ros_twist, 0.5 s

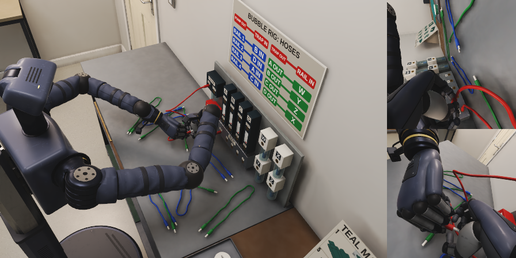R 613 -72 68, -15 4 -99, 28 96 0, 12, tips 17 28 106, 17 66 108, 6 44 74, -10 40 64, -21 39 58. L 591 -69 81, 80 -22 -55, 26 96 0, 1, tips 15 -35 124, 17 -57 126, 6 -45 62, -10 -43 55, -22 -42 50. Base. Camera -78 -871 1157, 47 53 -71, 75 -66 0

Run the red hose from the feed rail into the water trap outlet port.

right_twist: {linear: {x: 0.006, y: -0.065, z: 0.084}, angular: {x: -0.03, y: -0.11, z: 0.00}}
right_gripper: {position: 0.012}
right_thumb: {thumb_x: 0.000, thumb_y: 0.000, thumb_z: 0.000}
right_index: {index_x: 0.000, index_y: 0.000, index_z: 0.000}
right_middle: {middle_x: 0.000, middle_y: 0.000, middle_z: 0.000}
right_ring: {ring_x: 0.000, ring_y: 0.000, ring_z: 0.002}
right_little: {little_x: 0.000, little_y: 0.000, little_z: 0.000}
left_twist: {linear: {x: 0.000, y: 0.000, z: 0.000}, angular: {x: 0.00, y: 0.00, z: 0.00}}
left_gripper: {position: 0.000}
left_thumb: {thumb_x: 0.000, thumb_y: 0.000, thumb_z: 0.000}
left_index: {index_x: 0.000, index_y: 0.000, index_z: 0.000}
left_middle: {middle_x: 0.000, middle_y: 0.000, middle_z: 0.000}
left_ring: {ring_x: 0.000, ring_y: 0.000, ring_z: 0.000}
left_little: {little_x: 0.000, little_y: 0.000, little_z: 0.000}
cmd_vel: {linear: {x: 0.000, y: 0.000}, angular: {z: 0.000}}
